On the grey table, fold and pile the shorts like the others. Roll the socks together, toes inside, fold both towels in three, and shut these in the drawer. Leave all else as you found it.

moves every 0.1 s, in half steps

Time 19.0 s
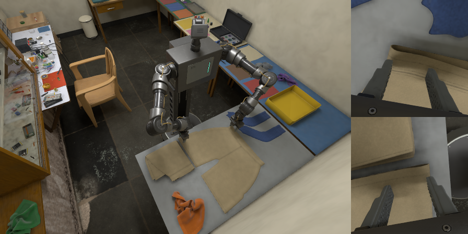C556 R514815404500600500451500587051e472713373 L624814430500600500549500413051e659707463

R501534499 L500530497e491522497
R500520500 L500516500e496514499
Le500508503
hold
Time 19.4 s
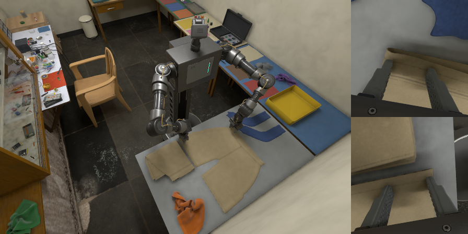C556 R514820404500600500451500587051e472716374 L624818430500600500549500413051e658710463

hold
hold
L500502500
R500502500 L500504500
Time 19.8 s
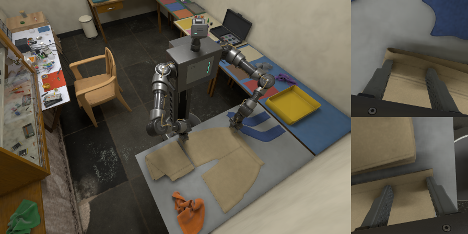C556 R514820404500600500451500587051e472716374 L624818430500600500549500413051e658710463

R500504500 L500504500
R500506500 L500504500
L500506500
R500504500 L500506500
